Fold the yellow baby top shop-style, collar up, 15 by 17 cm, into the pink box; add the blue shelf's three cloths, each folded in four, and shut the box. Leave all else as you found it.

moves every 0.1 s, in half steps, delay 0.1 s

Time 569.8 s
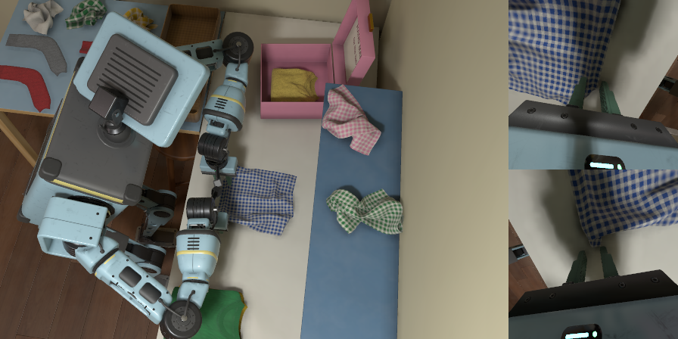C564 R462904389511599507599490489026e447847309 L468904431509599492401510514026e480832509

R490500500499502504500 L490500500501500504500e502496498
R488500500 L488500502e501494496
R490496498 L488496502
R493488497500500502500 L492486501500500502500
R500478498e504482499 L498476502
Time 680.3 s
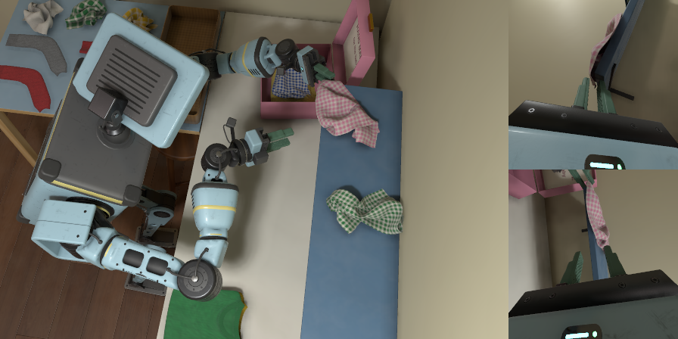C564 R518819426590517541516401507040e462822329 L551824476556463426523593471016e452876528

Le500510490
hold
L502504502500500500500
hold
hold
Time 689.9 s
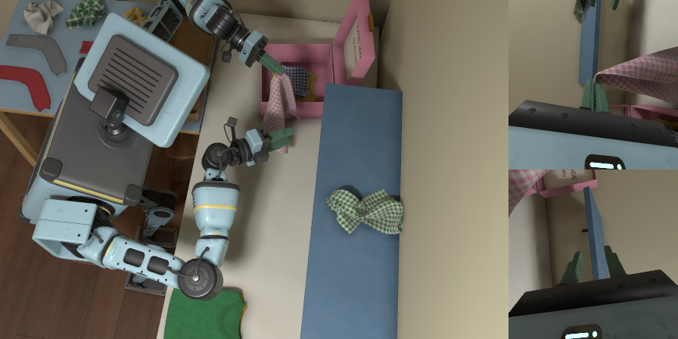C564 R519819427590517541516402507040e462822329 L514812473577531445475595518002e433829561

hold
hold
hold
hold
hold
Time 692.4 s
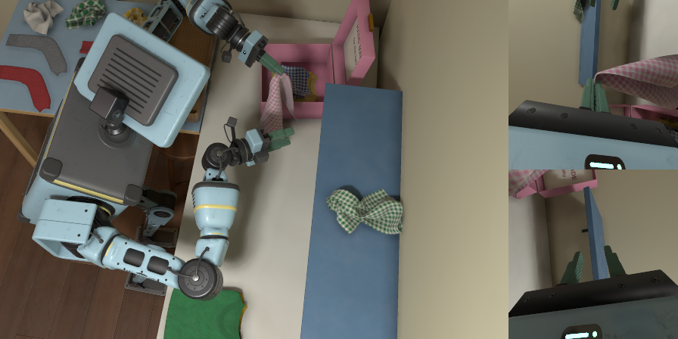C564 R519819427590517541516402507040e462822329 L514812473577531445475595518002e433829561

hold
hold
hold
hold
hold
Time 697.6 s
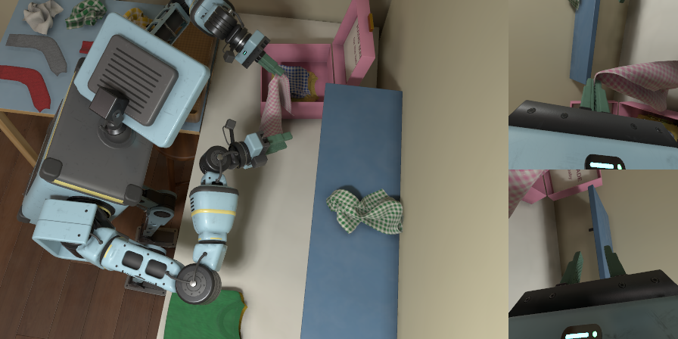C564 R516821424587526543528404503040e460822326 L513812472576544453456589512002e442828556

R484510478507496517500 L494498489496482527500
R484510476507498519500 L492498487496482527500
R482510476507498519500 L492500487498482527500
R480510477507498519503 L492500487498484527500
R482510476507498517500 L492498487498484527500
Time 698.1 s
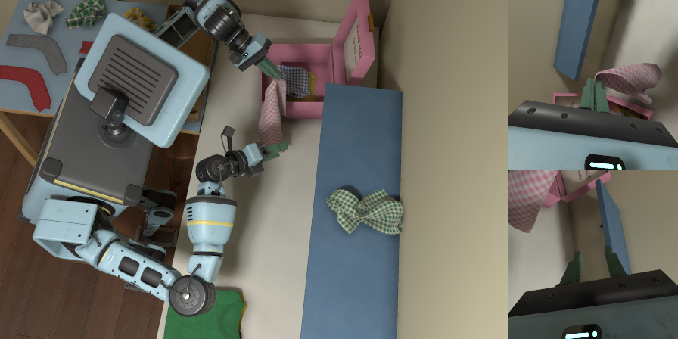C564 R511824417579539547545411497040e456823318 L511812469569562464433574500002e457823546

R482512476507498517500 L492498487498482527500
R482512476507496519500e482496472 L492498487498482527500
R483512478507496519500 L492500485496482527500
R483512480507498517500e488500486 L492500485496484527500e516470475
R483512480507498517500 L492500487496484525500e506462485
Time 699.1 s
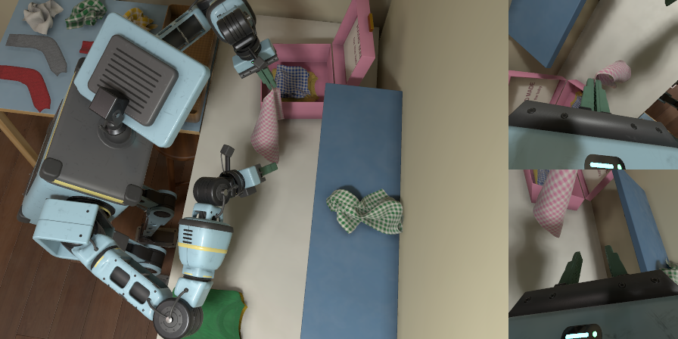C564 R503830407562556555572431489043e448825306 L507812462542589480411535470002e465806532

R488516488506498515500 L492502489505476517500e502460475
R488518486504498514500 L492504489505476517500e500460476
R488518486504498514500 L492504487505474517500e499462478
R488520488506498515500 L492504487505474517500e498460474
R488520488506498515500 L492504487505476517500e498466476
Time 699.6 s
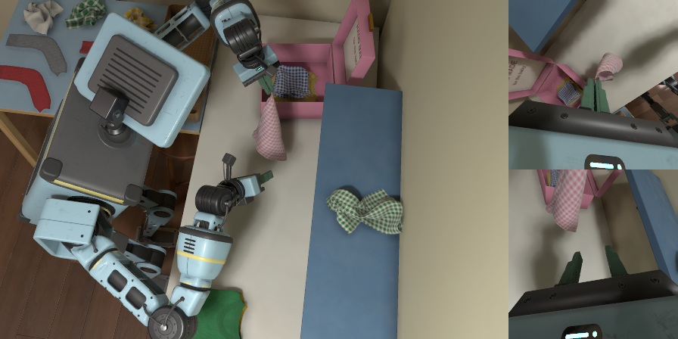C564 R499835403553561559581442487043e445828302 L505813458530595493416522451002e465795525

R488522488504498514500 L492506487503476518500e504476473
R488520488504498514500 L490504487503474518500
R488522490506498515500 L490504485505474517500
R488522490506500515500 L490506485505474517500
R488522488504500514500 L492506485505476517500e505482469
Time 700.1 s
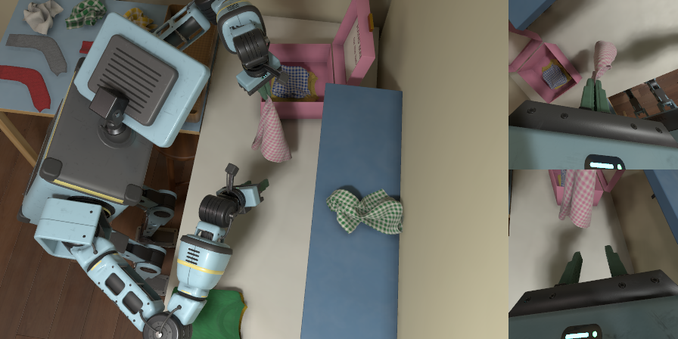C564 R496841400543564564588455486043e442832299 L502814455514599502427511433002e468791517

R488522490504498514500 L492506487505476519500e498476474
R488522490506498513500 L490504485503474518500e502480471
R490522489506498515500 L490504485503474518500
R491522491504498516500 L492504487505476517500
R491520491504498514500 L492504487505476517500
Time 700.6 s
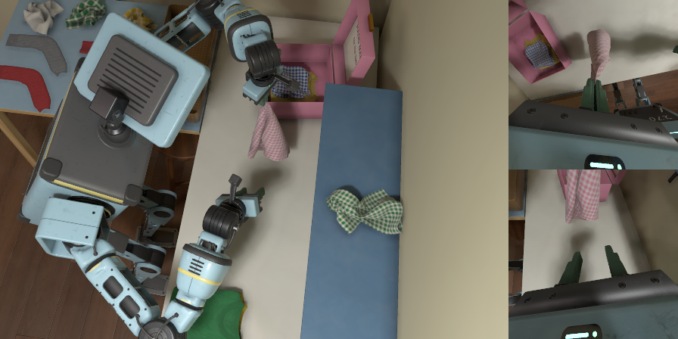C564 R493846397534566567593468485043e439835296 L499815451495600507443503418002e469787510

R489520492506498513500 L492504487505474517500
R491520491506498515500 L490504487505474517500e505494477
R491518493506498515500 L492504487505474517500e499488480
R491516493504498514500 L492502487503476518500e497486480
R491514493504498514500 L492502489503476518500e497488482
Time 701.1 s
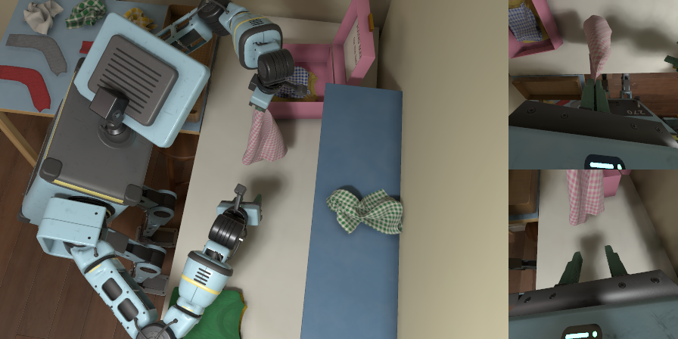C564 R490852395524566571597481485043e436839295 L497816447477597508464499407002e470785504

R493514493506498515500 L492502489505474517500e497490482
R493512495506498515500 L493500491505474517500e499490482
R493512495504498514500 L493500491505474517500e498492486
R493508497504498514500 L493500493503474518500e500490486
R495508497506500513500 L495500493503476518500e498494488
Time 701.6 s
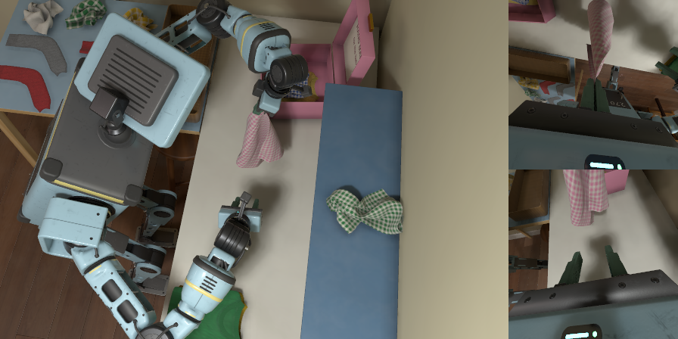C564 R488855393515565574599493486043e435841295 L495817445461592505484499401002e469783500

R498504498503500508500 L497500496502486510500e501496492
hold
hold
L500500500500500500500
hold
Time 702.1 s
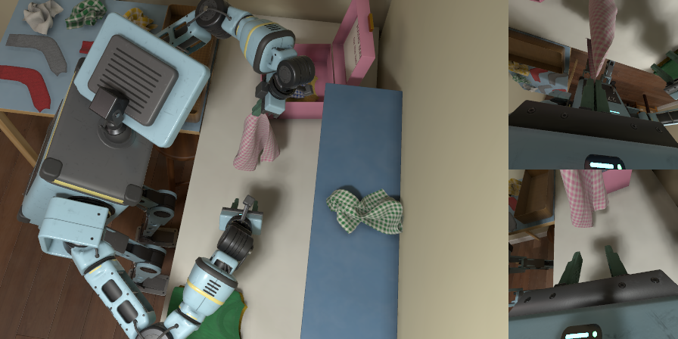C564 R488856393511564576599500486043e435842295 L495817444453588502495500400002e469782499

hold
hold
hold
hold
hold
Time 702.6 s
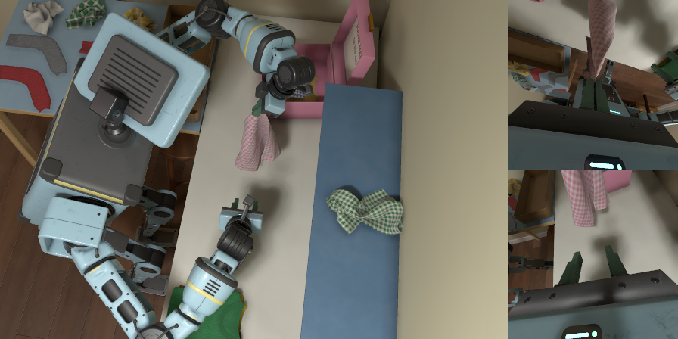C564 R488856393511564576599500486043e435842295 L495817444453588502495500400002e469782499

hold
hold
hold
hold
hold
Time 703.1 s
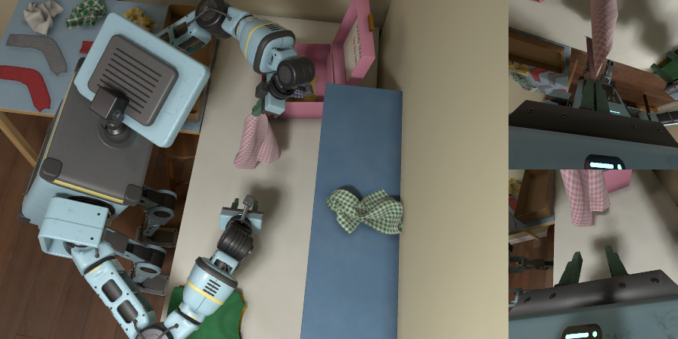C564 R488856393511564576599500486043e435842295 L495817444453588502495500400002e469782499

hold
hold
hold
hold
hold
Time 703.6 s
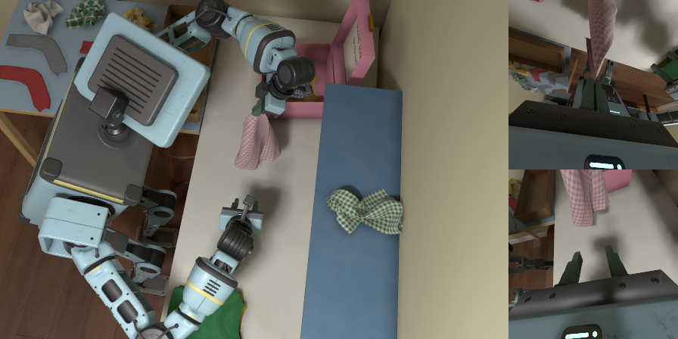C564 R488856393511564576599500486043e435842295 L495817444453588502495500400002e469782499

hold
hold
hold
hold
hold
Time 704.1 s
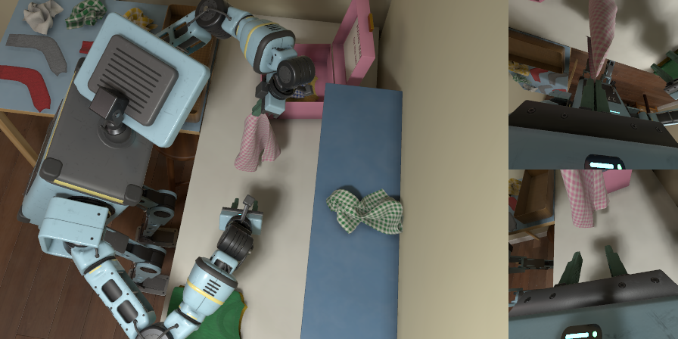C564 R488856393511564576599500486043e435842295 L495817444453588502495500400002e469782499

hold
hold
hold
hold
hold
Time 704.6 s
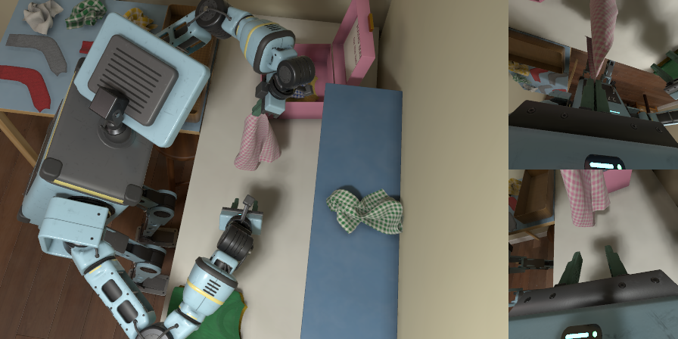C564 R488856393511564576599500486043e435842295 L495817444453588502495500400002e469782499

hold
hold
hold
R499500508502508500500
R498500514506518499500
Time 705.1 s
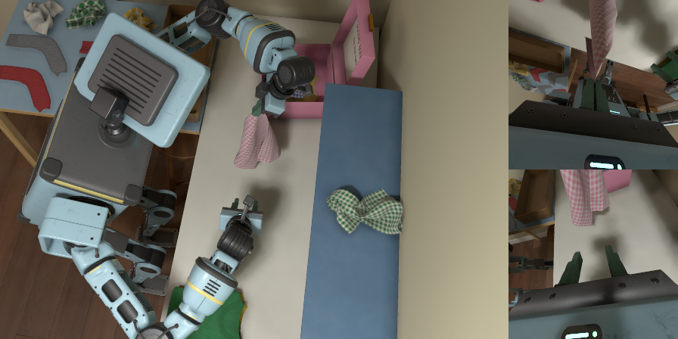C564 R488856393511564576599500486043e435842295 L495817444453588502495500400002e469782499

R496502517506522497500
R495502519506522497497
R493502521506522497500
R493502523506522497500
R494502525504522497500
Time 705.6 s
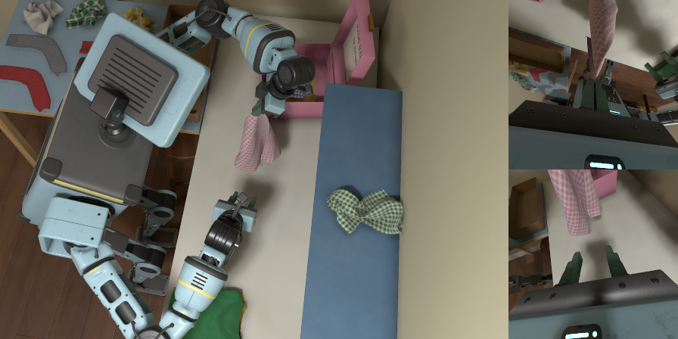C564 R486856398528560575594499466043e433842293 L495817444453588502495500400002e469782499

R492502528504522497496
R492502528506522497500
R492502528506522499500
R494504527506524499500
R496504529506524497500
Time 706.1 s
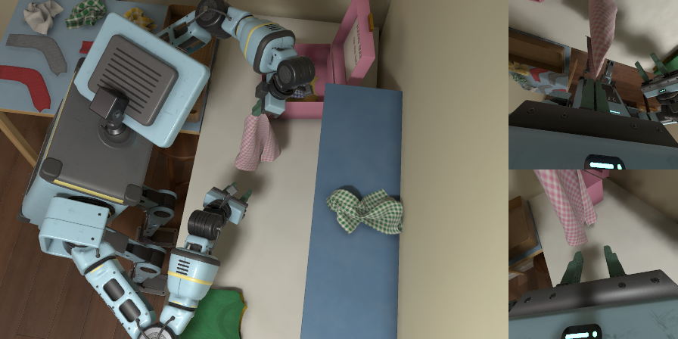C564 R484857406544556570585499448039e437845297 L495817444453588502495500400002e469782499

R498504529506522497497
R498504529506522497500e528522534
R502504528506522497500
R504504528506520497500
R509508531504514497500
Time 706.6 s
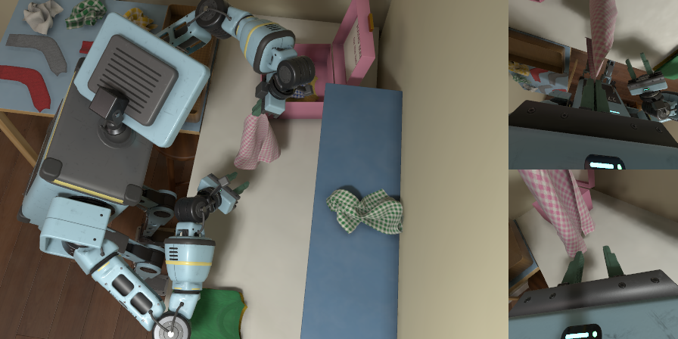C564 R484858414559551562573500431036e444852307 L495817444453588502495500400002e469782499

R515514534
R522520535
R524524535
R523520531
R518516526
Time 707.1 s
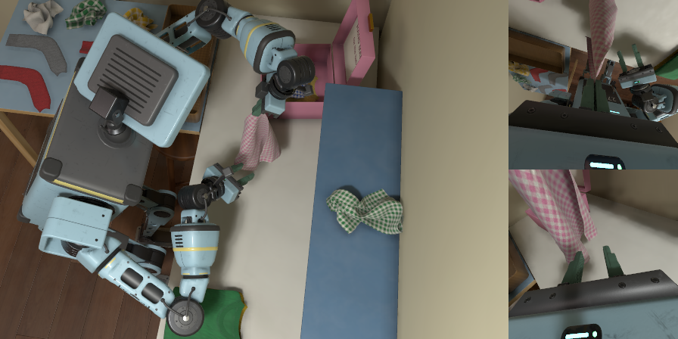C564 R489862423562550560570500428036e449857317 L495817444453588502495500400002e469782499

R510508513
R503504504
hold
R500500500
hold
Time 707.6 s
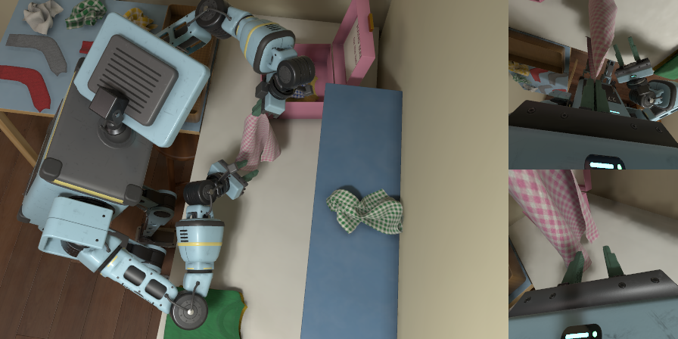C564 R491864425562550560570500428036e450858319 L495817444453588502495500400002e469782499

hold
hold
hold
hold
hold
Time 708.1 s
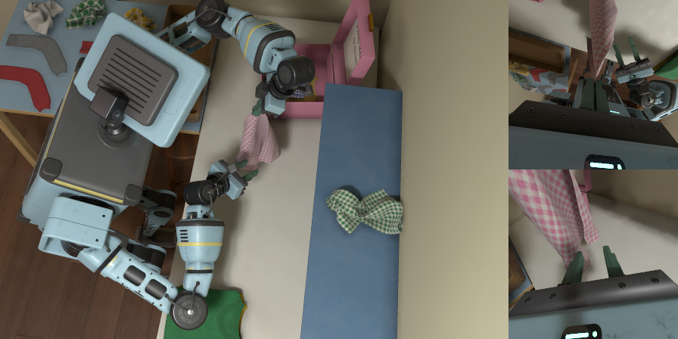C564 R491864425562550560570500428036e450858319 L495817444453588502495500400002e469782499

hold
R507504507
R514508514
R517514520
R521516521e509504519
R524516523e511500521
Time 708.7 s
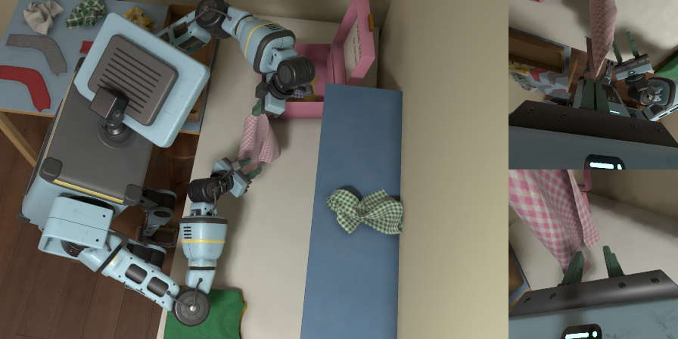C564 R495867429562550560570500428036e452859322 L495817444453588502495500400002e469782499

R524516525
R524516525
R521514521
R517510518
R512508512
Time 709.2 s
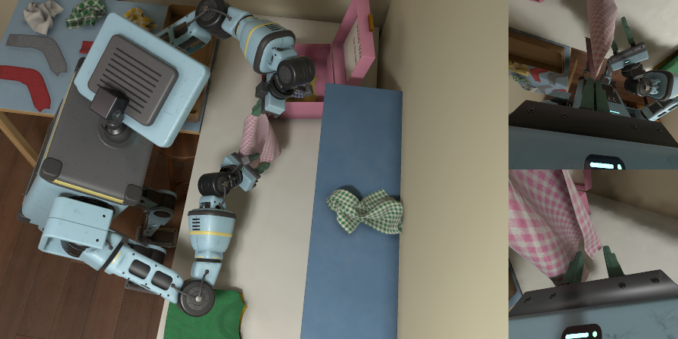C564 R501870435562550560570500428036e454860328 L495817444453588502495500400002e469782499

R507506507
hold
hold
R498500500500500502492
hold
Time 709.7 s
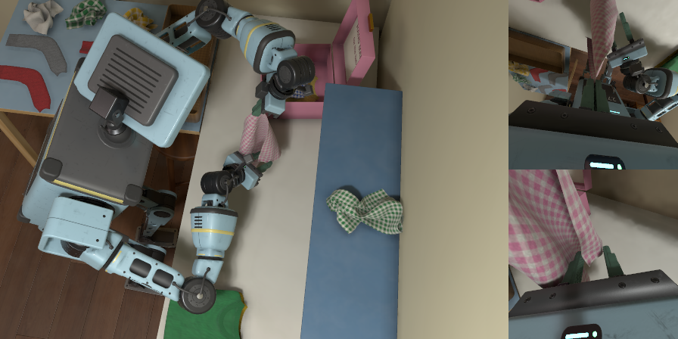C564 R501871436562550560570500428029e454861329 L495817444453588502495500400002e469782499

hold
hold
R500500500500500500492
hold
R500500502500500500492
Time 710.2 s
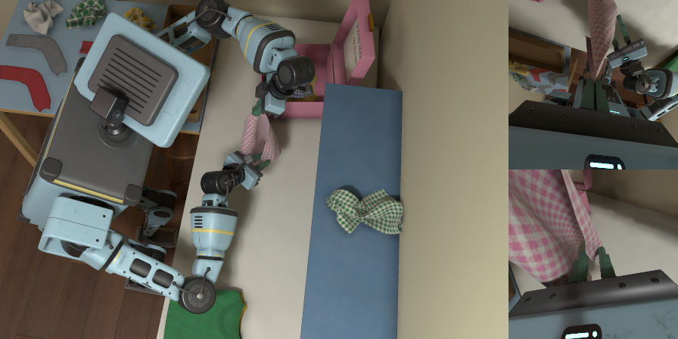C564 R501871436562550560570500428020e454861329 L495817444453588502495500400002e469782499

hold
hold
R500500500500500500495
R500502502
hold
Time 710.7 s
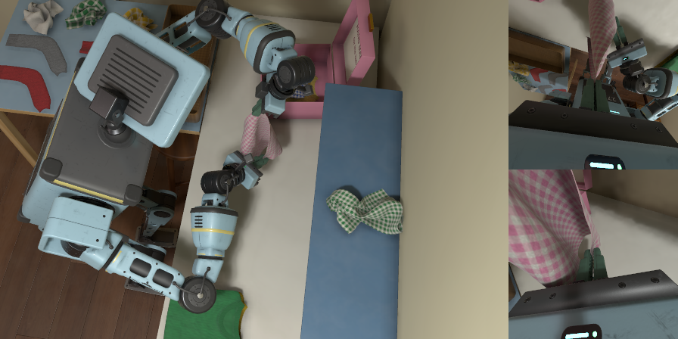C564 R501871436562550560570500428004e454861329 L495817444453588502495500400002e469782499

hold
R500500500500500500495
hold
hold
hold
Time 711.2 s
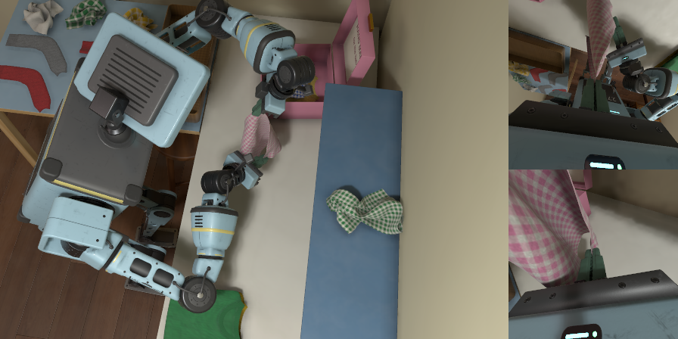C564 R501871436562550560570500428001e454861330 L495817444453588502495500400002e469782499

hold
hold
hold
hold
R499494492494494503500 L502498502499508496500
R498488484491490505500 L505496503497518490500
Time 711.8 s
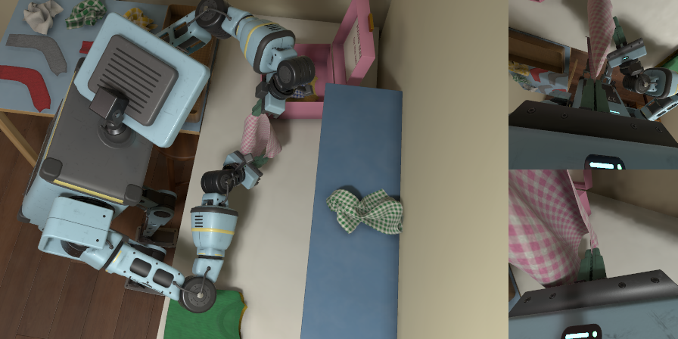C564 R501871436561551560570500429001e454861330 L495817444454589502494500400002e469782499

R496482476489488508500 L505494503496524486500
R496482474489488510500 L505492503496524486500
R498480472487488510500 L507492503496522488500
R497478470487488510500 L509492505496522488500
R497474466487488510500 L509492505496524486500
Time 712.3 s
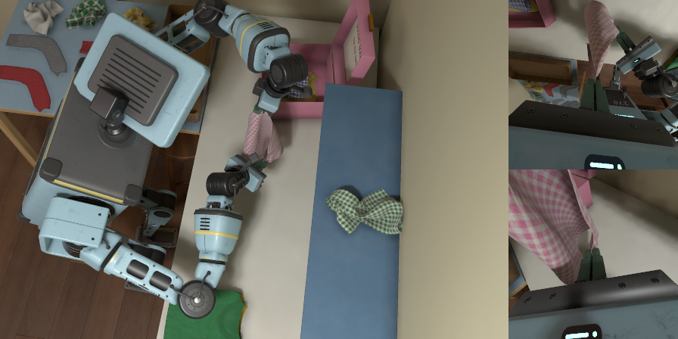C564 R501867430551562560577499437001e456851324 L496815445465593507474498404002e468781499

R497474466487488508500e498452476 L507490503494524487500e491488505
R497474464487488508500 L507490503494524489500
R497474464489488510500 L509492503496524488500
R498474464489488510500 L509494503496524488500
R498476464487486508500 L510494500496522486500
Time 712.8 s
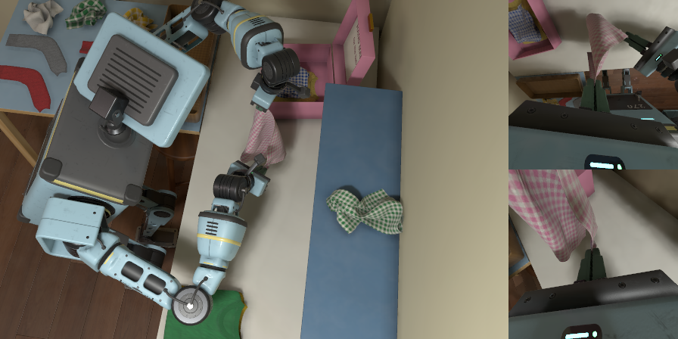C564 R500859419537573558584499446001e455838317 L499812446479597509451498413002e466779501

R499476466487486508500 L510494500496522486500
R499476466487488508500 L508498501496524488500
R501478465485490506500 L510502498495526491500
R503478465483492505500 L512504496495528491500
R503478465482492503500 L512508496495528493500e499502508
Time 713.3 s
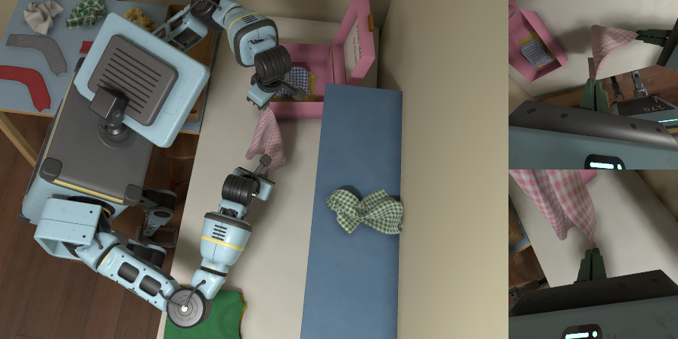C564 R500852409527582551590498456001e455830315 L501812445492599508432501426002e466779503

R503476465482490501500 L513510494495528493500
R505476465482490501500 L515514492495528491500
R506476463482492501500 L515518490495528491500
R508478462480492501500 L517518489495528493500
R509478464480490501500e498462502 L519520489495528493500
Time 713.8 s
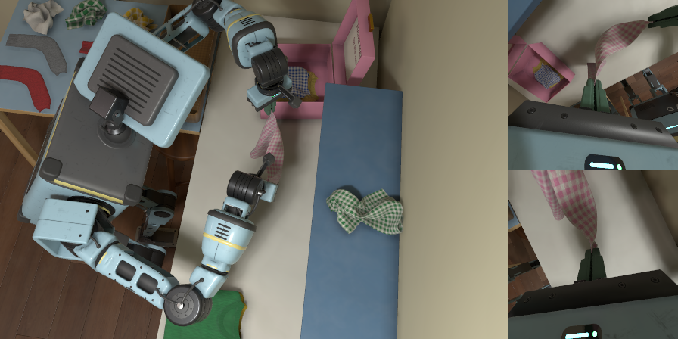C564 R501846400522590538593492464001e455822315 L505816443501600504416503446002e467782505

R509480466482490501500e498468502 L519522489495528493500
R509482466482492501500 L519524489495528491500
R509486468480492501500 L518524487495528491500
R512486470480492501500 L518522487495528493500e507512505
R512492472482492501500 L518524487495530493500e507512505
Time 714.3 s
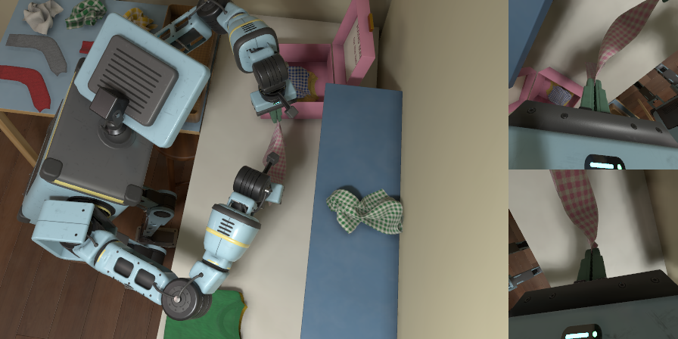C564 R504841391519595523596488473001e455815317 L510822440509600497405508470002e469786507

R514494474482492499500 L518524487497528490500
R516498475485494496500 L521524489498522490500
R519500479491496493500 L523526488500518490500
R523504480493496491500 L524528488500514488500
R525504480492498489500 L526530486500514488500
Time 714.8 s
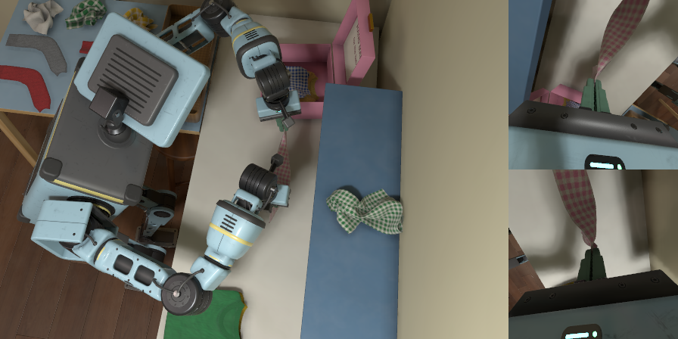C564 R508841385521597514596482480001e455813318 L515829437516598493402516488002e471790508

R528504482492498489500 L528532488500514488500
R528506482492498489500 L530532487500514488500
R528508484493498491500 L528532486502514488500
R528506484493498491500 L528530486502514488500e505510495
R526504486492498489500 L524530488500514488500e504508499
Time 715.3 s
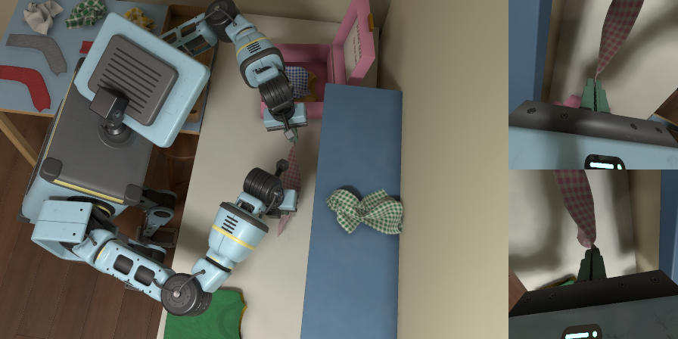C564 R516843379530595507594471484001e455813318 L524838433527596491404528502002e474795506

R522504486492498489500 L523524490500514486500
R519502489492498489500 L519520491502514486500
R515502492495498491500 L513514492502514488500
R507500495497498494500 L507508495
hold
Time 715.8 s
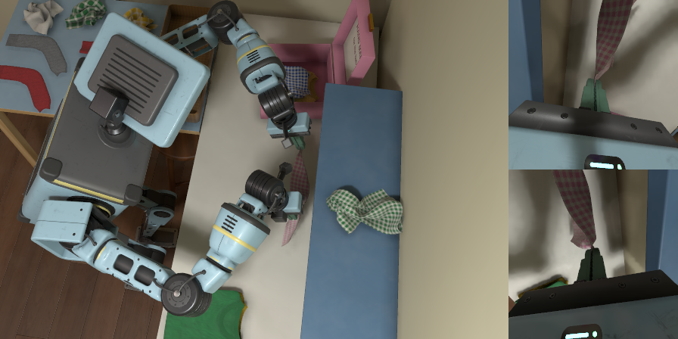C564 R521843377537593502592463487001e455813317 L528843431536593489408537512002e475797507

R500500500
hold
hold
hold
hold
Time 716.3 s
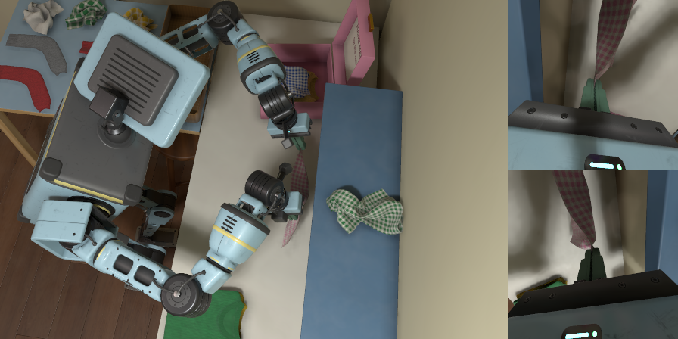C564 R521843377538593502592463487001e455813317 L528843431536593488408537512002e475797507

hold
hold
hold
hold
hold
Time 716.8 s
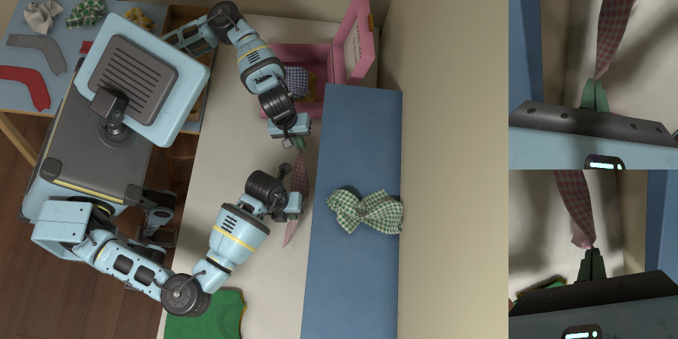C564 R521843377538593502592463487001e455813317 L528843431536593488408537512002e475797507

hold
R500496498 L500494502
R499490496 L501490504
R499484494 L501484506
R499484494 L501484506
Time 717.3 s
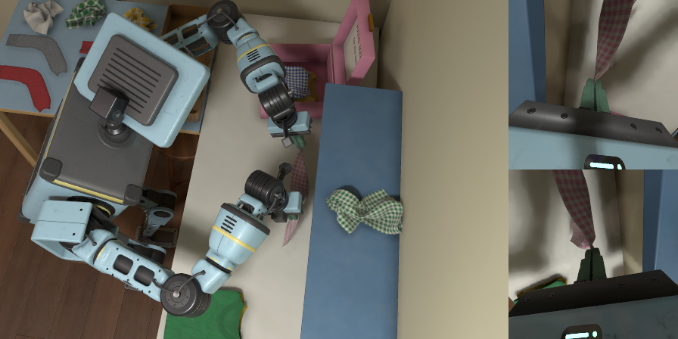C564 R521841376538593502592463487001e454812317 L528841432536593488408537512002e475796507

R499486496 L501486506
R499490496 L501490504
R500494498 L500494502
hold
hold
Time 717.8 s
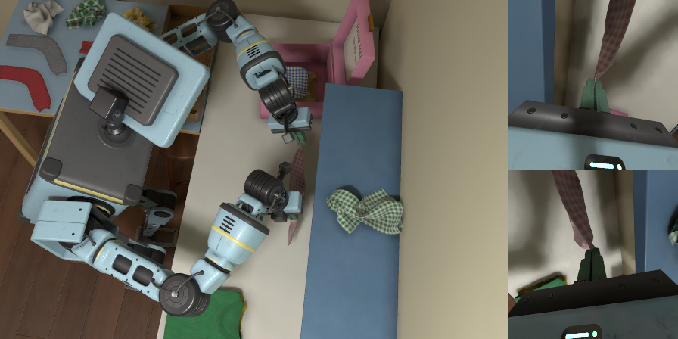C564 R520839375538593502592463487001e454811317 L528839433536593488408537512002e474796507

hold
hold
hold
hold
hold
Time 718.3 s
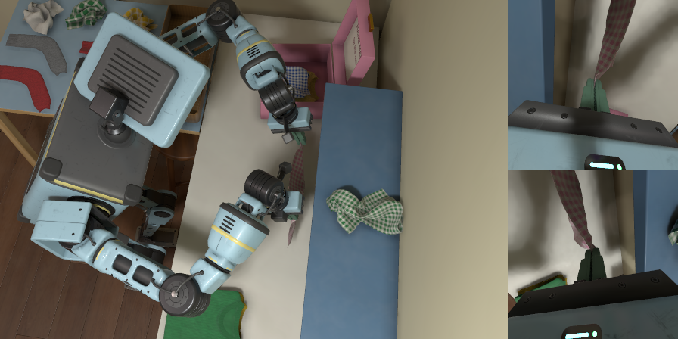C564 R520839375538593502592463487001e454811317 L528839433536593488408537512002e474796507

hold
hold
hold
hold
hold
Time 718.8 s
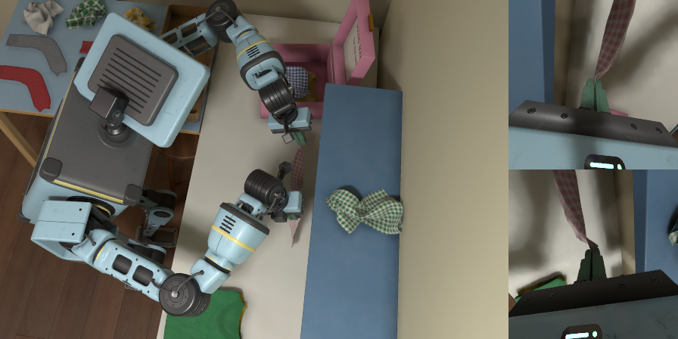C564 R520839375538593502592463487001e454811317 L528839433536593488408537512002e474796507

hold
hold
hold
hold
hold
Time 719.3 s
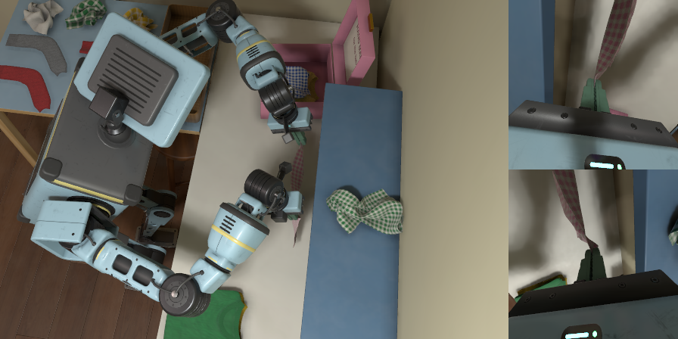C564 R520839375538593502592463487001e454811317 L528839433536593488408537512002e474796507

hold
hold
hold
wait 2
R440528507500500502500e484506472 L441528509500502502500
R381556514501500504500e470518450 L379558519501502506500e481504558
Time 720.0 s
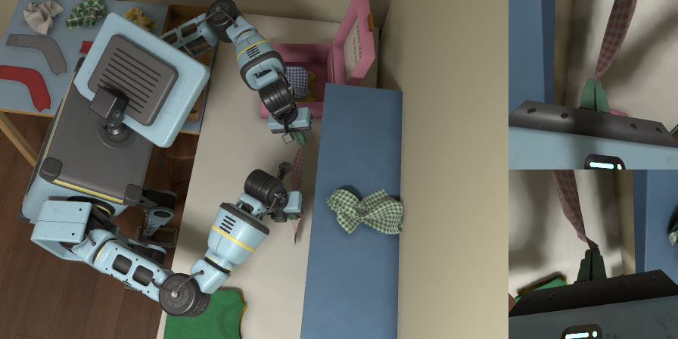C564 R516841376537593502592464487001e453812315 L524841433535593488408537513002e473796510

R349580517499500508500e467534446 L350582525501500508500e481514562
R339616519500500512500e473550454 L340618525502500512500e491530548
R337654517503500518500e478570463 L338656525503500518500e505548530
R349660515503500520500e484578476 L349660521503500520500
R367648514503500520500e490580489 L367648516503500520500
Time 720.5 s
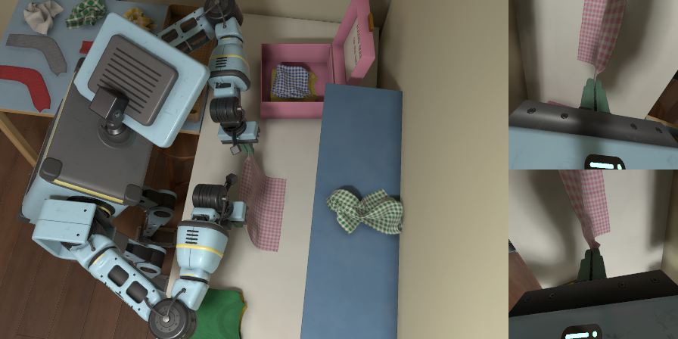C564 R475873381527596503596474487001e446826304 L483873439525596490404526513002e472805520

R395620512503500520500e493570497 L395620512501500520500
R423588510503498520500 L425588510501500520500
R449562508502498516500 L450560506502500516500
R466544505502500512500 L466544505502502512500
R482524503 L482524503
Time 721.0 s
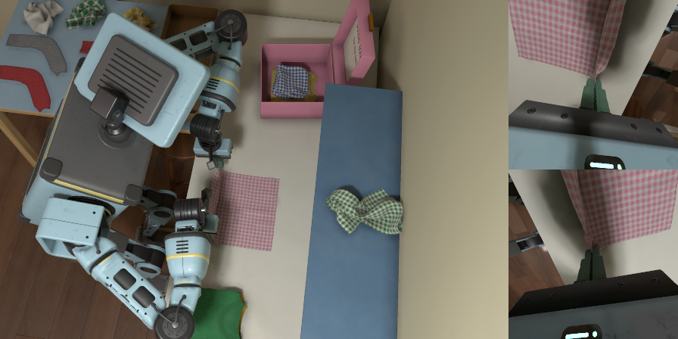C564 R455896383512599505598489487001e445840303 L463896441510599492402511513002e477818517

L496508501500500502500
L500500500
hold
R502498498 L500498500
R506494499 L506494499
R508488499 L510488498
